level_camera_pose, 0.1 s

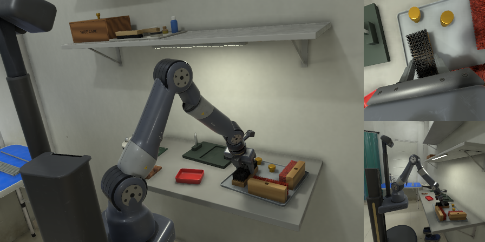R 188 654 1112, 25 90 35, 82 0 -57, 49. Base. Camera 697, -4 35 94, 99 11 0
R547663528525590535582500443049 B500500500

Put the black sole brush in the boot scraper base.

R547663528525590535582500443039
